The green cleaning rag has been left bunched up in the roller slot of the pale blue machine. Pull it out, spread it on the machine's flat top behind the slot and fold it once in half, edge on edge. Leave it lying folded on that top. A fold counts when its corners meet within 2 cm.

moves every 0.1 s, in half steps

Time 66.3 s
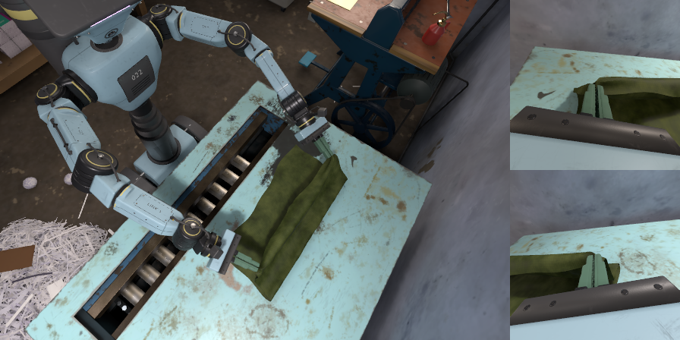C566 R513707266588533466464499407002e401672322 L574709354557537427421501439003e497674452

R482530517506480516500 L481528519515514514500
R476538525507476522500 L474538526519518515500
R470548531506474523500 L466544530520520513500
R468554534505474525500e486504489 L462548533522520514500
R469558537504472527500e488514490 L462550533523520512500
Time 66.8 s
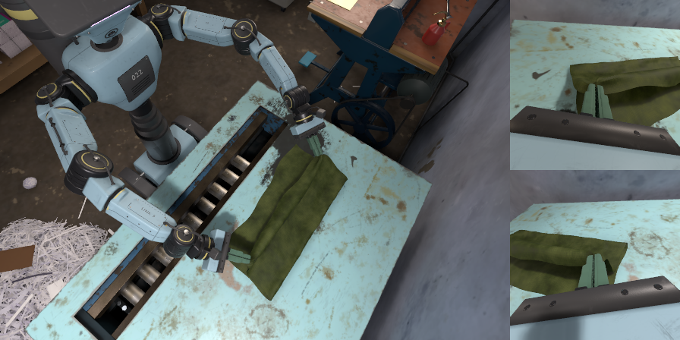C566 R506719273585551487485499401002e398672320 L567719361540556427412501452003e501679460

R468556534503474525500e494516491 L462550530521520511500
R472550532502476523500e496516495 L465546528520518510500
R477542528503480521500e501518498 L472536525515516510500
R486524515501488513500e506512499 L484520514508510505500
hold
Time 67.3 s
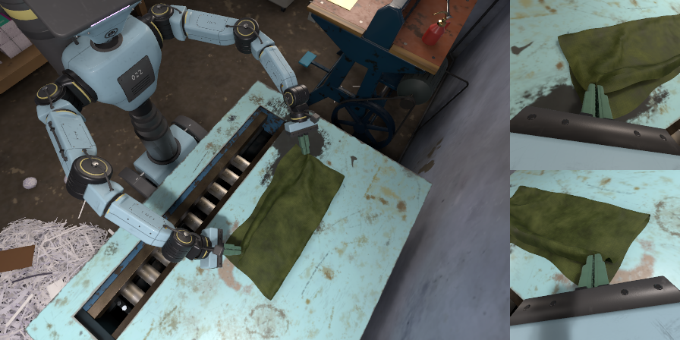C566 R499731281574567504505500400002e397676319 L560730367525569432406500466003e502682465

L499500502502500501500
hold
hold
hold
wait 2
R495508504502496501500 L495508504500504500500
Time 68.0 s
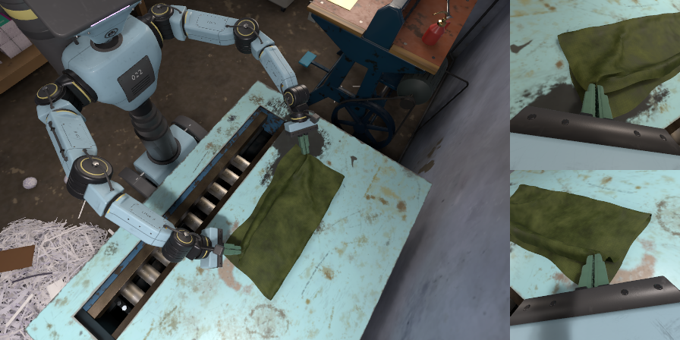C566 R499731281574567504505500400002e397676319 L559730367525570433406500466003e502682465

R491516511501494503500 L490516508500506500500
R490522512499494504500 L488520511500508500500
R490518512499494504500 L485518512502508501500
R490520512499494504500e488510492 L485520512502508501500
R491518511499494502500 L489518510500508500500
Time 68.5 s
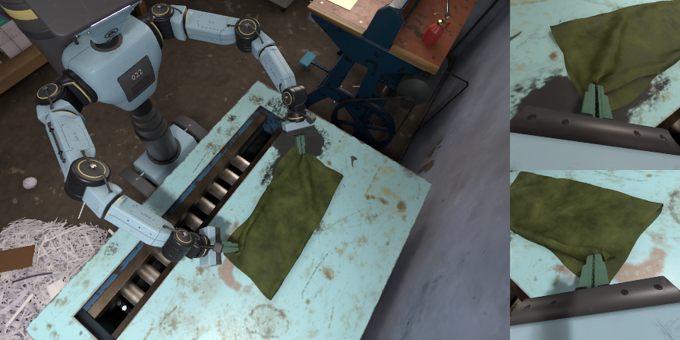C566 R496735284572569508511500401002e395677318 L556735370520570432404500472003e503684469

R493512507 L492510505
L498502503
R500500500
hold
hold
hold
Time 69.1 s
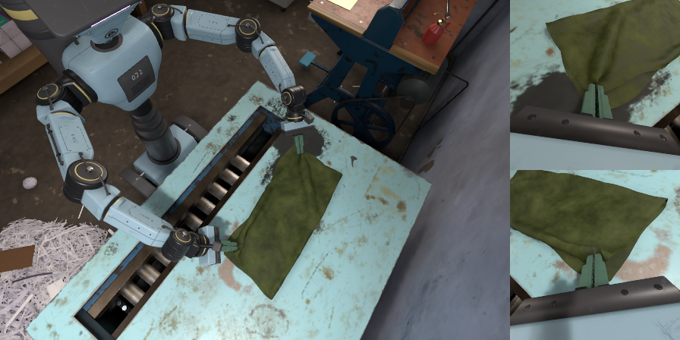C566 R496737285572569509512500401002e394678317 L555736371518570431403500474003e504685470

R500500500500500500532 L500500500500500500540
L500500500500500500540
L500500500500500500540
L500500500500500500540
L500500500500500500540
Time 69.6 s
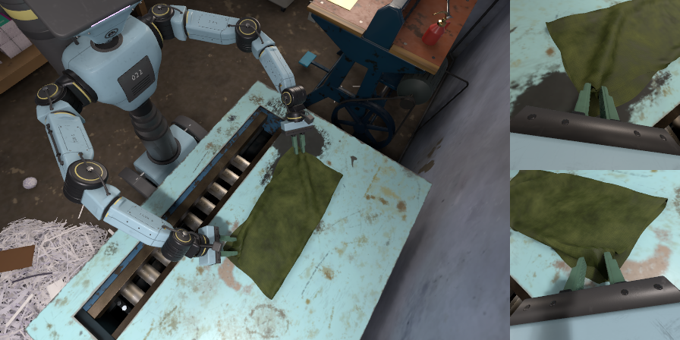C566 R496737285572569509512500401034e394678317 L555736371519570431403500474024e504685470

L500500500500500500531
hold
hold
hold
hold
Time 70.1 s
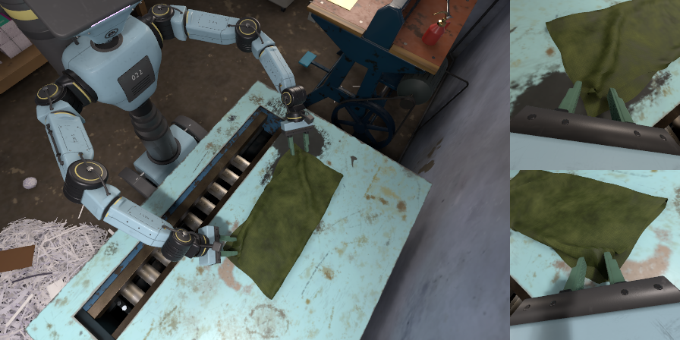C566 R496737285572569509512500401034e394678317 L555736371519570431403500474048e504685470

hold
R500486500 L500486500
R497466501 L499466502
R487454498501500503500e478480490 L495454511503500499500
R474452495e466482483 L491454525
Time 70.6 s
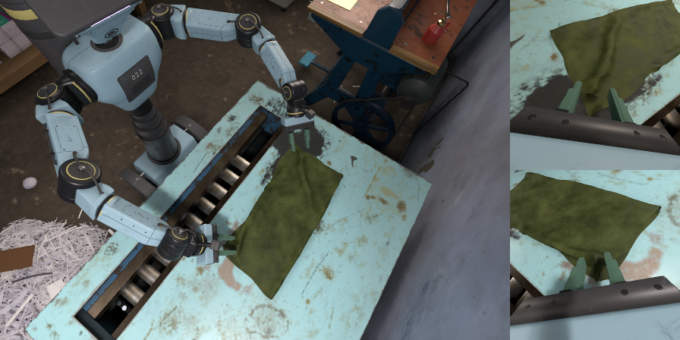C566 R494730284571570509512500401034e392674316 L555729373519571432403500474048e504682472

R457456489501500503500e449476479 L487456542503500502500
R441462488 L482462560505500503500
R441470488501500503500 L482468560506500502500
R453478491499500504500e457486486 L486478548
R473488494 L491490528
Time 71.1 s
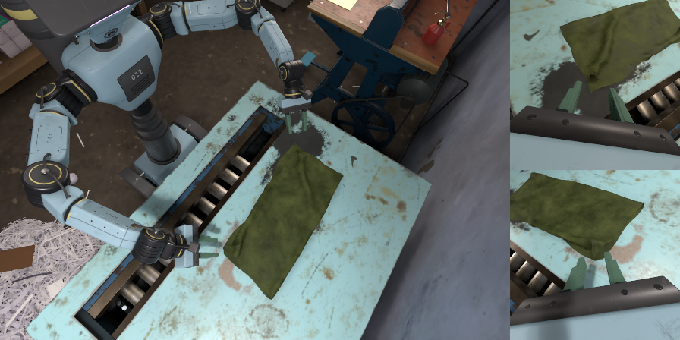C566 R480721281569572508512500401034e377668311 L551721387518573434404500473048e504674487

hold
L500498500
hold
hold
L500500500
hold
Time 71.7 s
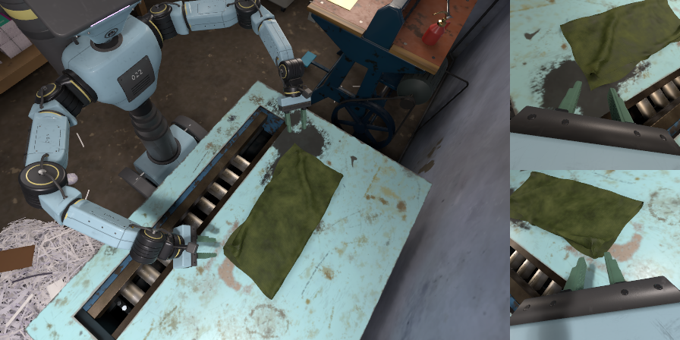C566 R480721281569572508512500401034e376668311 L551720387518573434404500474048e504673488

R508502505 L502502497
R526504519500504500500 L504504491
R549508534501510498500 L505508482500500500495
R570510550499516497500 L509514472498500499500
R581512559499518497500e559490526 L512516467496500499497
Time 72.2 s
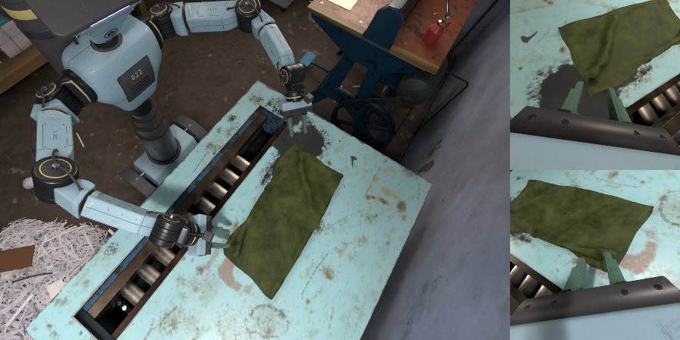C566 R492723290570572502503500400034e383666313 L552723382518573434403500474041e504675484

R584510562499518497500e563498531 L512516467
R584512562499518497500e569502537 L511516469498500499497
R584514562499518497500e573504545 L508518469497500498500
R576516556501516496500e565512542 L507518474
R558522543499512497500e551520535 L506520480
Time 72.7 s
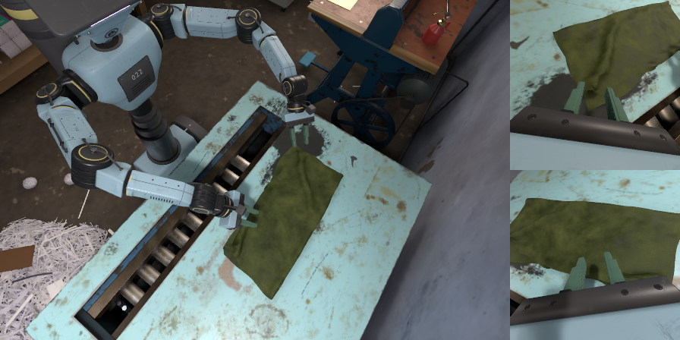C566 R514727306571570491488500401034e402668324 L554727374518571432403500474038e504679475

R537530527501508498500 L505522484498500499500
R519536515 L503528488
R508542505500502500500e511528505 L504530493500500500497
R502542501e504532498 L499530497500500500497
R500536500 L500524500
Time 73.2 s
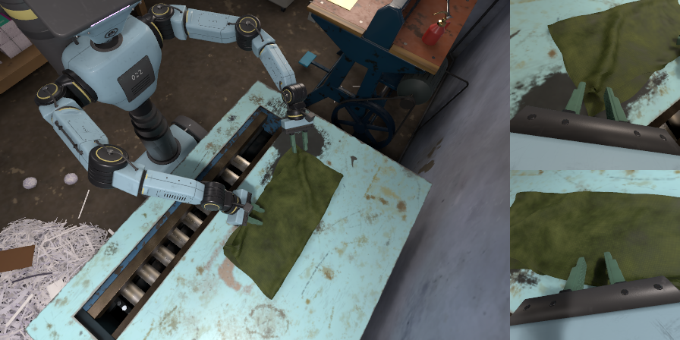C566 R518737309571570489485500401034e408675327 L555735372518571432403500474035e504684471

L500514500
R500504500
hold
L499500502500500500495
hold
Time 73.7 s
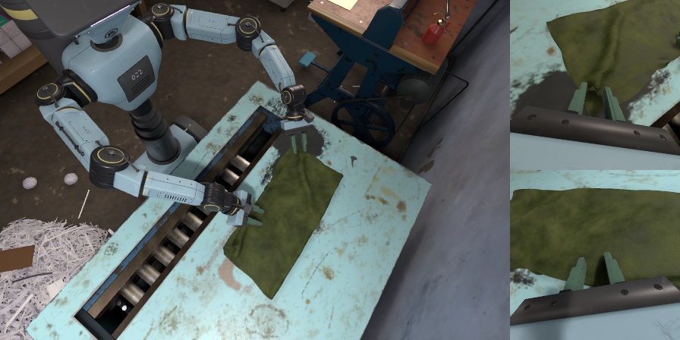C566 R518739309571569489485500401034e408677327 L555736372518570431403500474030e504685471

L500500500500500500495
hold
L500500500500500500495
hold
L500500500500500500495
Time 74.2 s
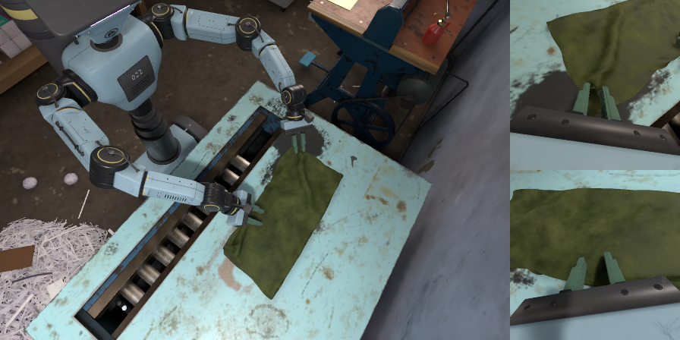C566 R518739309571569489485500401034e408677327 L555736372518570431403500474015e504685471

hold
L500500500500500500495
hold
L500500500500500500497
hold
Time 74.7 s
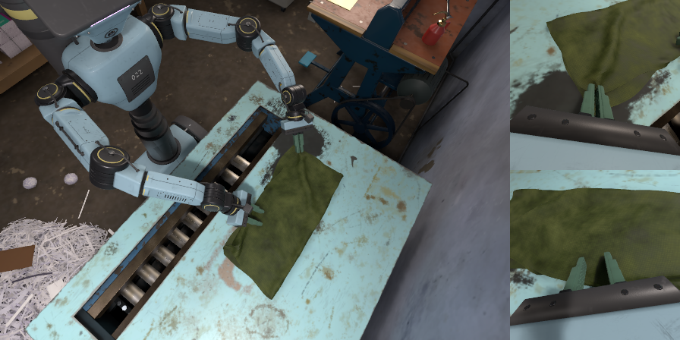C566 R518739309571569489485500401034e408677327 L555736372518570431403500474005e504685471

L500500500500500500497
hold
hold
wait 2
L502478497500500500505
L504456493
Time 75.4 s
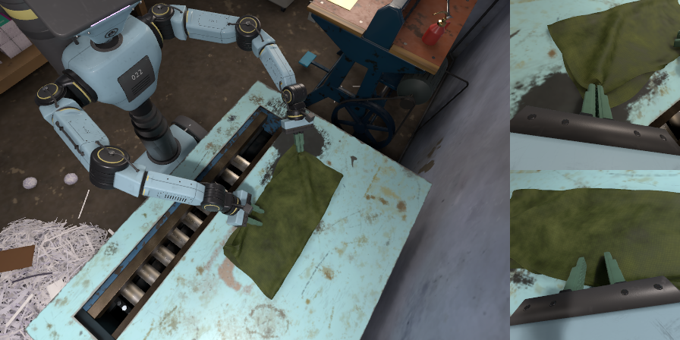C566 R518739309571569489485500401034e408677327 L556733371519570431403500474002e504684471

L508444481497498501500
L510448470494498498500
L516446465492498497500
L515448462491496496500
L513448461491496496500
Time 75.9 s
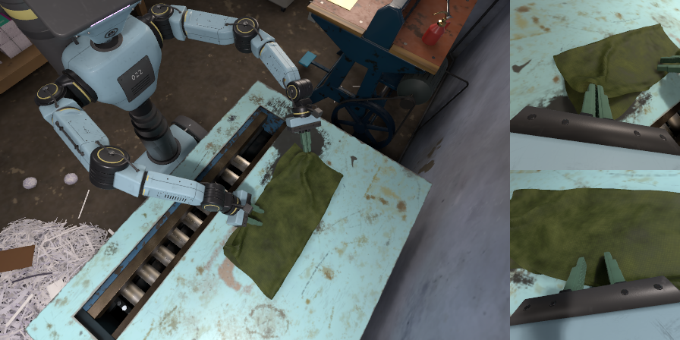C566 R518739309571569489485500401034e408677327 L559718363521565427404500472002e502680464

L511446464492496497500
L506448473
L499450483
L494456491504500501500
L491462496506500502500
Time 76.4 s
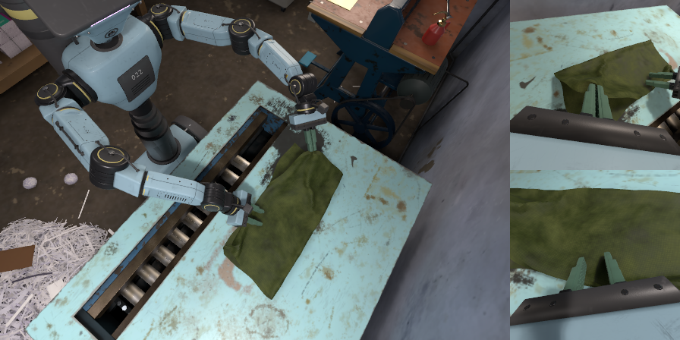C566 R518739309571569489485500401034e408677327 L559704357522565427404500471002e499675455

L494478498
hold
hold
hold
hold
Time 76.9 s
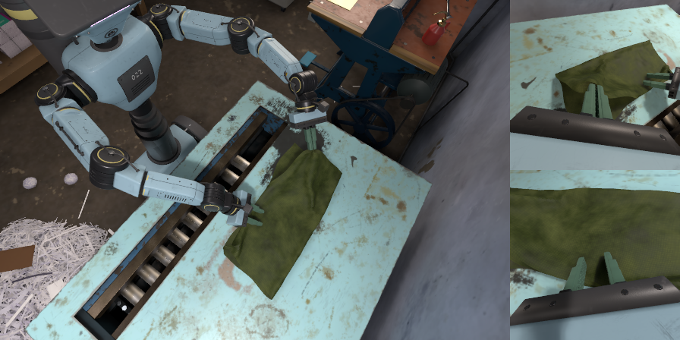C566 R518739309571569489485500401034e408677327 L558703357522565428404500471002e498673454

hold
hold
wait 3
R500502500 L490496505503500502500
R500504500 L478494512506500502500
L476492515506500502500
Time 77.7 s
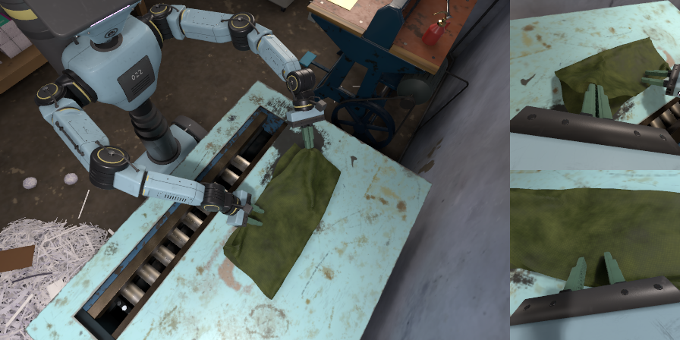C566 R518739309571569489485500401034e408677327 L555702359522568430404500471002e499671457

R500506500 L479492515506500502500
hold
L496498502502500501500
L500502500
hold
hold
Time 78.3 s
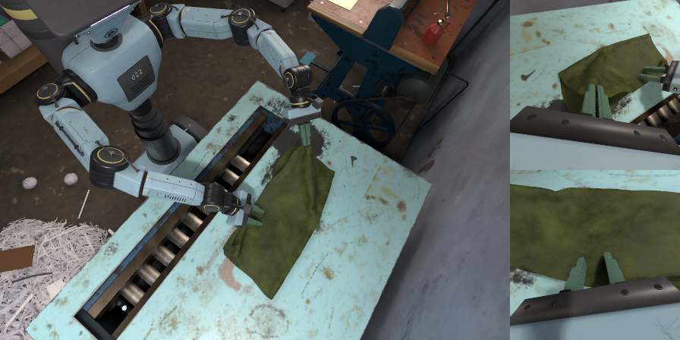C566 R518739309571569489485500401034e408677327 L553701361521570431404500470002e500669460

hold
hold
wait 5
L500520512
L500540526502502501500e510506533
L502550534502504501500
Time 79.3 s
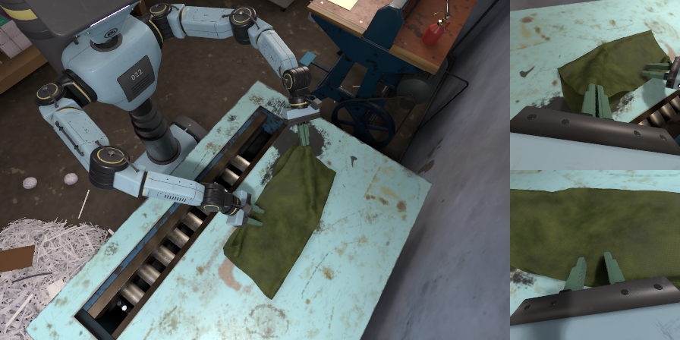C566 R518739309571569489485500401034e408677327 L553706363521570432404500471002e501670464

L500550533
L497554534502502501500
L499554535502504501500
L499552531502504501500
L499546523502502501500
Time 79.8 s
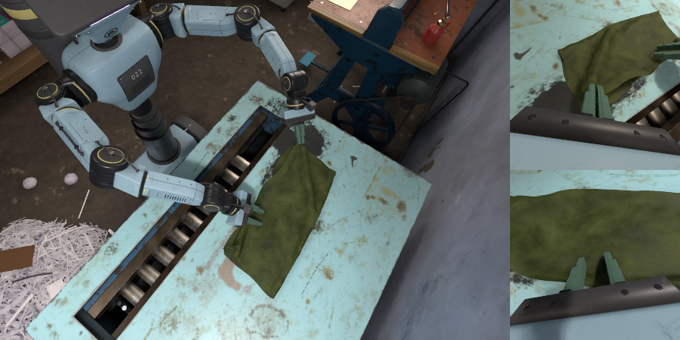C566 R518739309571569489485500401034e408677327 L553720372518571432403500474002e504675474

L499544521502502501500
L500540519503504499500
L502540518
L499540516502502501500
L499542516502502501500
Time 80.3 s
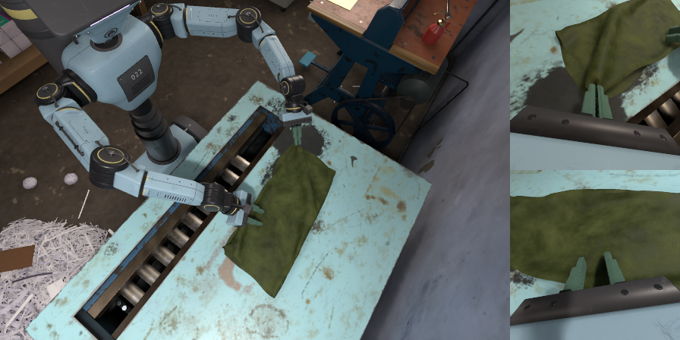C566 R518739309571569489485500401034e408677327 L552731377516572433403500477003e504681478

L502534516
L501522510
hold
hold
hold
L503500502500500500534
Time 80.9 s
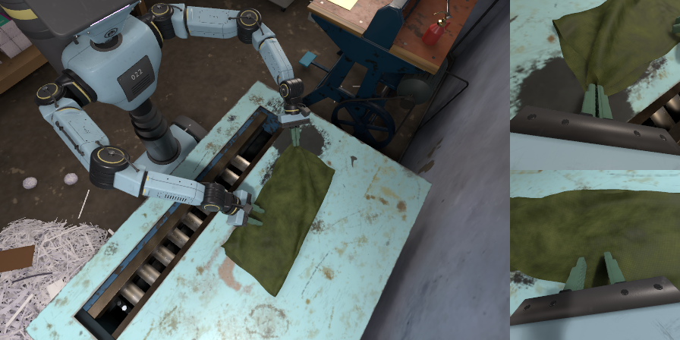C566 R518739310572569489485500401034e408677327 L552736379516572432403500477003e504683479

hold
hold
hold
hold
hold
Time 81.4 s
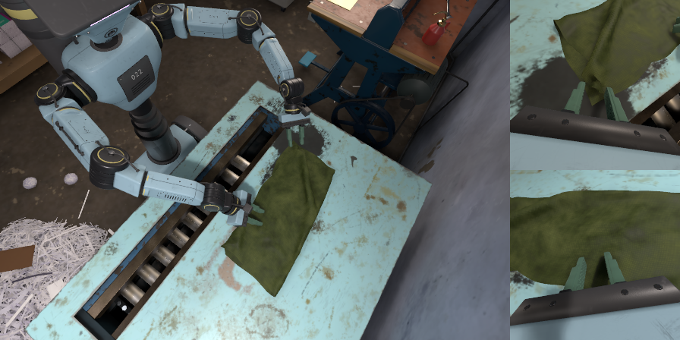C566 R518739309572569489485500401034e408677327 L552736380516572432403500477037e504683479

L500490500
L500474500
L498464503
L496460509
L497462515503500499500
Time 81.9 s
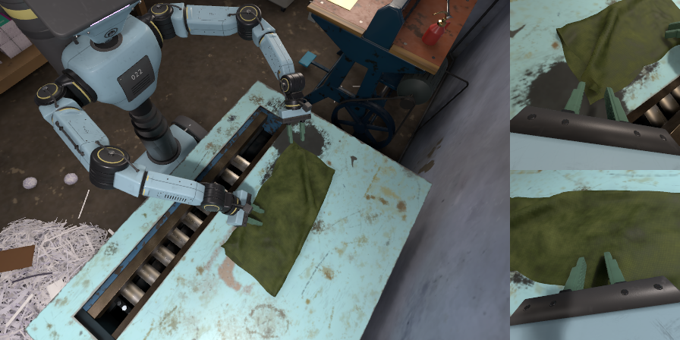C566 R518739309572569489485500401034e408677327 L552729381516572432403500477037e504680481

L495466518
L495478516502502501500
hold
hold
hold
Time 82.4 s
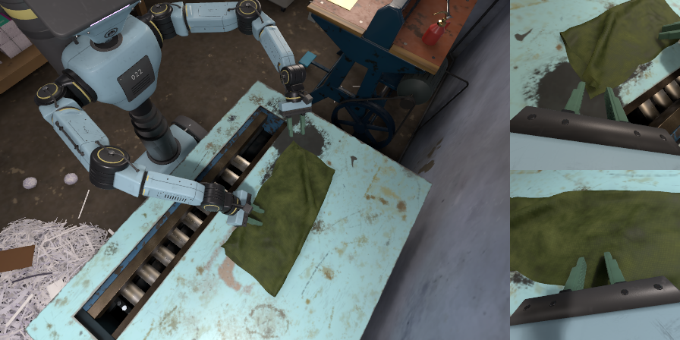C566 R518739309571569489485500401034e408677327 L551724384515573433403500478037e504677484

hold
R499484502
R500462507
R501454527500508500500e499454509
R502460549500516500503e506442520
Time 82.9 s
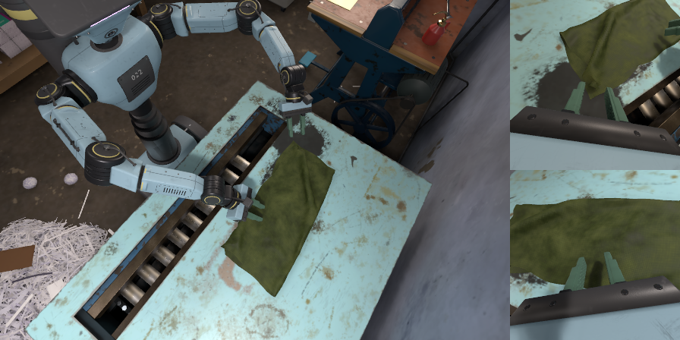C566 R518732313571569486481500402036e408671328 L551724384515573433403500478037e504677484

R502474570502522501500e518438535
R500484581501526503500e522450540
R499490585501528503500e522474536
R501492587502528501500e523498527
R501492572502524501500e521502526
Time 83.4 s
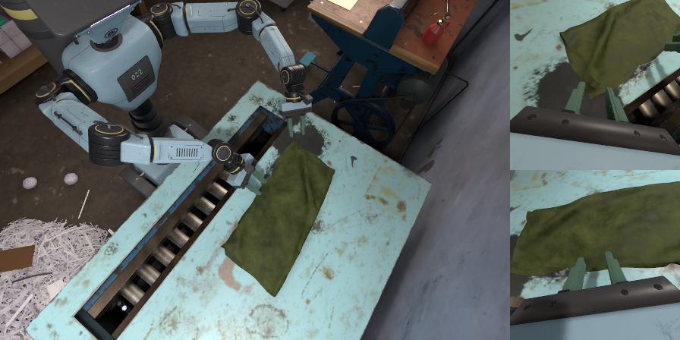C566 R518728336564571470458500409037e413661337 L551724384515573433403500478037e504677484

R500494555502518501500
R501496532500510500500
hold
hold
hold
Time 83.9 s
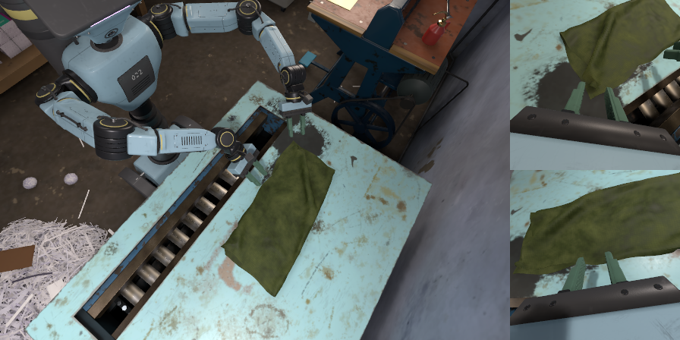C566 R518727341562571466452500412037e416660341 L551724384515573433403500478037e504677484

R504516486 L502518482498504499497
R507534474e502534487 L502534468498508499500
R506544473501500498500e502544482 L502544468500508500500
R504542483e502540487 L503538481498504499500
R502540494 L500534493
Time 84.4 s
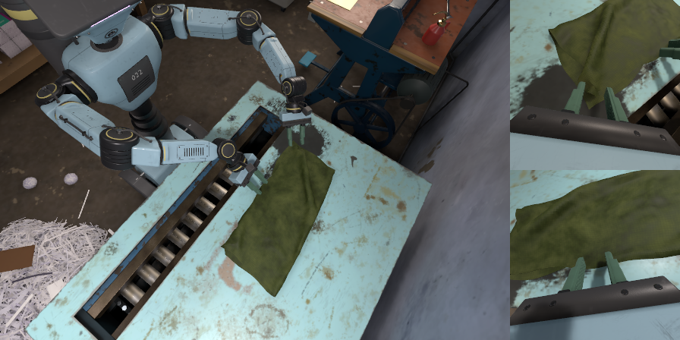C566 R519736336562570466452500412037e416668338 L551733378512572432402500483033e504683478

R501538498 L501530498
R501524498 L501520498
hold
L500502500
R497512501501500503495 L502502501502500501495
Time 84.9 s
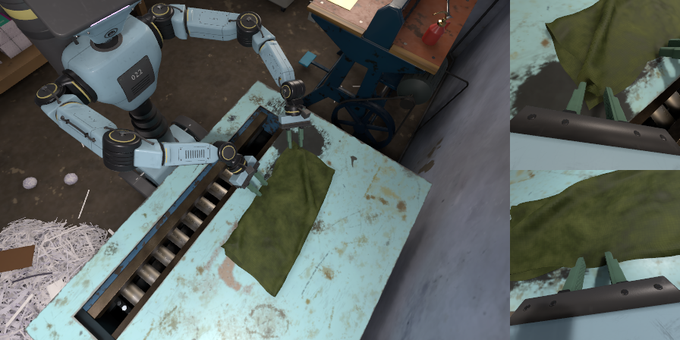C566 R519739336563570466452500412034e417671338 L551736377512572432402500483029e504685477

hold
R499512502501500503495 L501500498500500500495
hold
R499512502502500501495 L500502500500500500495
hold
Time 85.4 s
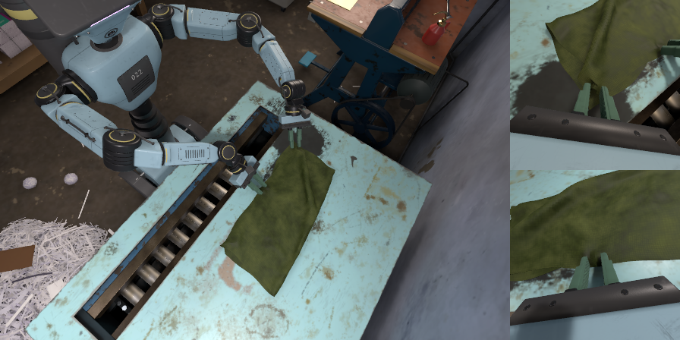C566 R519739336563569465452500412022e417671338 L551736378512572432402500482019e504685477

R497512501501500503495 L501502498500500500495
hold
R500512500501500503495 L501500498500500500496
L500500500
R499512502502500501496 L500500500500500500497
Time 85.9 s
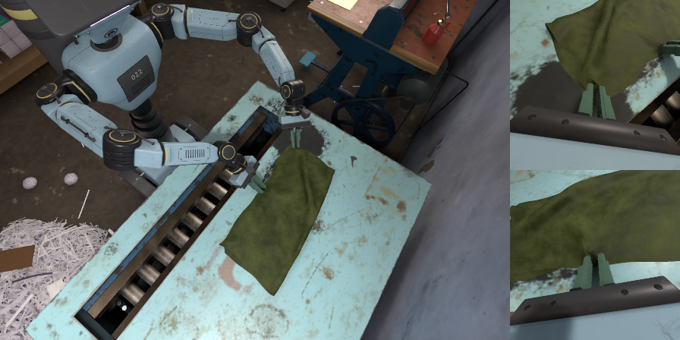C566 R519739336563569465452500412008e417671338 L551736377512572432402500483003e504685477

hold
R497512501502500504497 L503502499500500500497
hold
R500512500501500503497
L500500500500500500505
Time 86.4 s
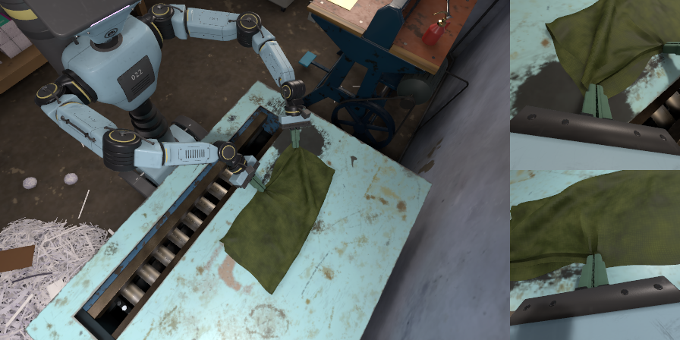C566 R519739336563569466452500412002e417671338 L551736377512572432402500483002e504685477

hold
hold
hold
R498512499501500503505
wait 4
L503502499
hold
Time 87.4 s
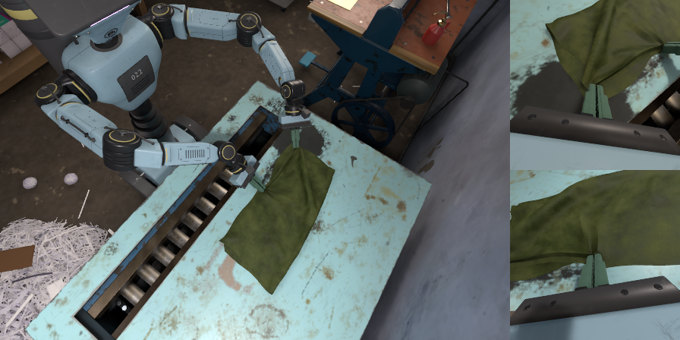C566 R519739336563569466452500412002e417671338 L552736377512572431402500482002e504685477

hold
hold
R499488497 L503484499
R502462497 L507466497e499478494
R511440490 L513454492497498501500e498478492
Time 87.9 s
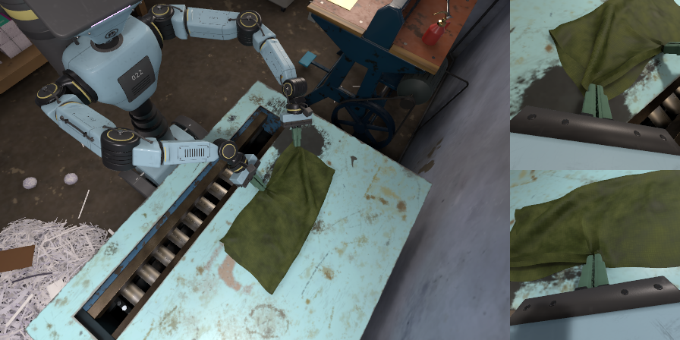C566 R520734336562570466452500412002e416669338 L553732377512572431402500482002e504683477

R520436484501500498500 L519450486496498499500e498484482
R530440479501498498500 L527450480494496498500
R535446475498496499500 L532452476491496499500
R536440473 L535448475489496498500
R532442476498498499500 L533448479492496497500
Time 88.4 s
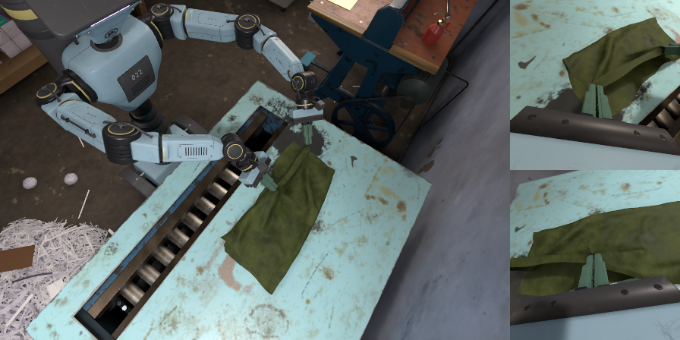C566 R528717329564570467454500411002e419667342 L561718371515566427402500479002e503681469

R524442482 L524446482497496498500
R514442490 L514446490500496500500
R503444499 L503448499504498501500
R495454504 L497456505506500502500
R496474502 L498476503504500501500
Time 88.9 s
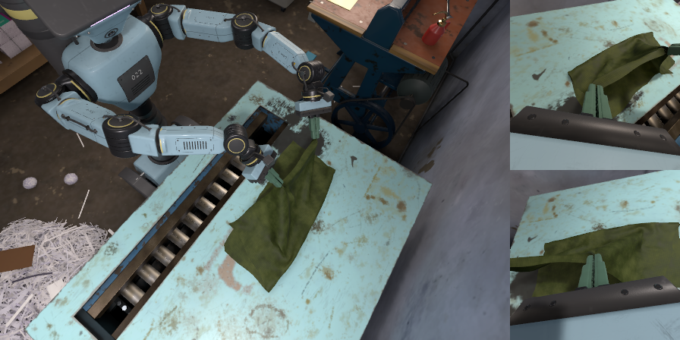C566 R530703328564569467454500411002e420664345 L563704370516568428403500478002e501674462

R499492502
L500500500
hold
hold
hold
hold
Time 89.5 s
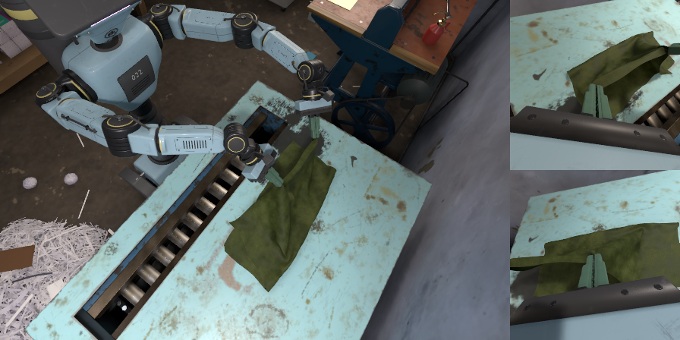C566 R530703328564570467454500411002e420664345 L562704369516568429403500478002e501674462

hold
hold
R488500504 L494502498502500501500
R473498509 L489504498
R467496510 L485502497503500499500
R472498510 L487502498
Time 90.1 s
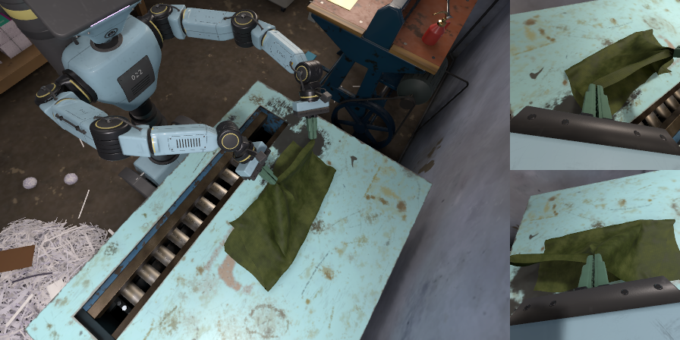C566 R525702330564569467454500411002e415660341 L560704369516569430403500478002e501673463

R484500506
L500502500
hold
L498502499502500501500
hold
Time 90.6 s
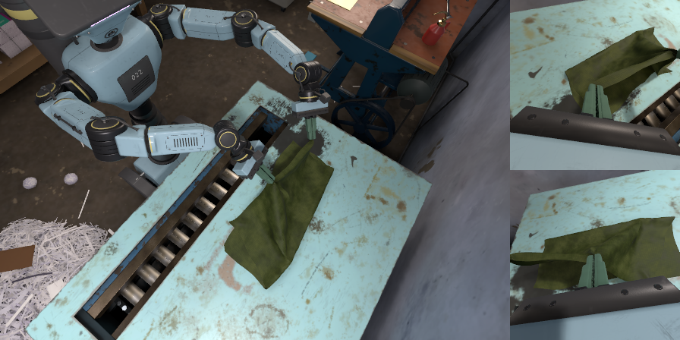C566 R524703330564569467454500411002e414658340 L559705369516570430402500478002e501673463

hold
hold
hold
L500498500
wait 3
R492508516e493488500 L495510511
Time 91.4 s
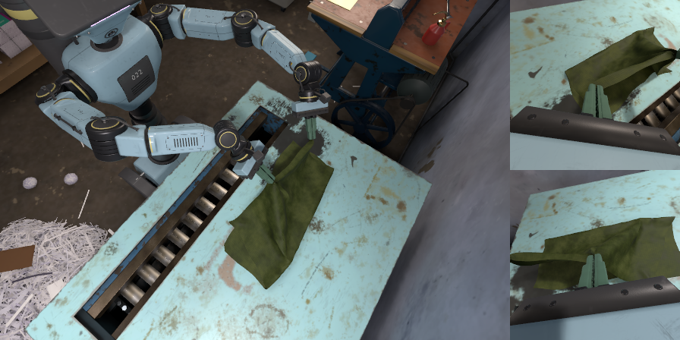C566 R524703331564569467454500411002e414658340 L559705369516570430403500478002e501673463

R485520531e491484499 L490522522
R484536535502500501500 L489536531502502501500
R489550531 L487550532504504501500
R494560527502502501500 L487558532
R496558528 L487554532502504501500
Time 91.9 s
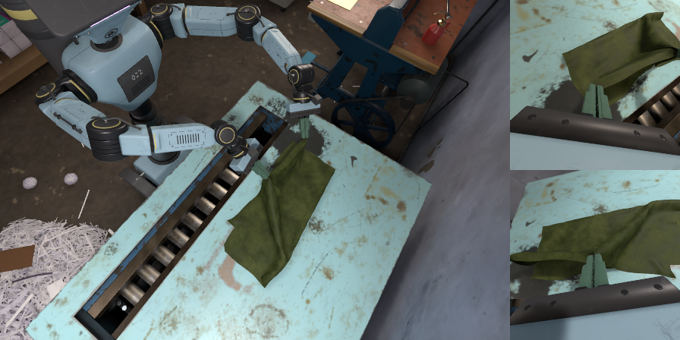C566 R520715340563570467454500411002e414658340 L556717377515571431402500479002e504676475

R496552524499502502500 L489546528499504502500
R497546515 L490540520496504499500
R498546513 L489536517494504498500
R500544512502500501500 L489536517494504498500
R501542510 L492536516494504498500
